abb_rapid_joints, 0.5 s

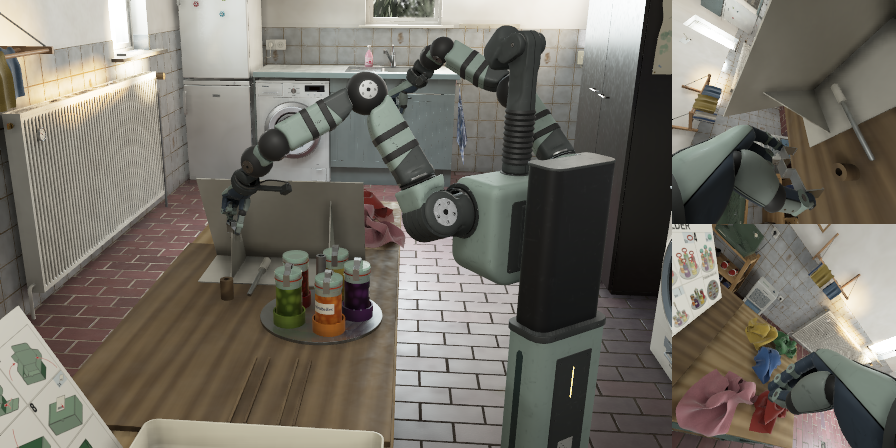R joints 139 1 57 41 63 -49 -68, 594 -49 375, 0 0 -100, 83 55 0, 0, tips 13 35 104, 20 42 105, 5 42 106, -8 35 51. L joints 155 12 -65 104 -47 -13 -41, 415 533 199, 3 25 -97, -100 9 -1, 40, tips 12 -3 105, 13 -74 105, 5 -37 52, -8 -36 47. Torso joints 635. Base. Camera -1068 1105 720, 82 -47 -31, -50 -87 0
T_ROB_R: MoveAbsJ [139.0,1.4,57.2,41.3,63.2,-49.1,-67.9], vmax, fine, tool0;
T_ROB_R: g_MoveTo 0.0;
T_ROB_R: Set_thumb [12.6,35.0,104.4];
T_ROB_R: Set_index [20.1,41.5,105.1];
T_ROB_R: Set_middle [5.5,41.5,105.5];
T_ROB_R: Set_ring [-8.3,34.8,50.8];
T_ROB_L: MoveAbsJ [154.7,11.8,-65.2,104.5,-47.2,-13.4,-40.8], vmax, fine, tool0;
T_ROB_L: g_MoveTo 40.4;
T_ROB_L: Set_thumb [12.1,-2.9,104.6];
T_ROB_L: Set_index [12.8,-74.4,105.4];
T_ROB_L: Set_middle [5.1,-37.5,52.4];
T_ROB_L: Set_ring [-8.2,-36.4,46.6];
Set_torso [635.2];
Set_base [0.0,0.0,0.0];

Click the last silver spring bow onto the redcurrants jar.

T_ROB_R: MoveAbsJ [139.0,1.5,57.4,41.5,63.3,-48.9,-67.9], vmax, fine, tool0;
T_ROB_R: Set_thumb [13.4,38.7,103.0];
T_ROB_R: Set_index [18.9,39.9,104.9];
T_ROB_R: Set_middle [5.3,39.7,104.7];
T_ROB_R: Set_ring [-8.3,34.9,50.8];
T_ROB_L: MoveAbsJ [159.5,5.2,-79.1,119.6,-67.8,-23.2,-64.8], vmax, fine, tool0;
T_ROB_L: g_MoveTo 25.2;
T_ROB_L: Set_thumb [14.5,-35.3,99.6];
T_ROB_L: Set_index [15.5,-41.6,99.2];
T_ROB_L: Set_middle [5.1,-37.5,52.3];
T_ROB_L: Set_ring [-8.2,-35.9,46.9];
Set_base [-0.1,0.0,0.0];
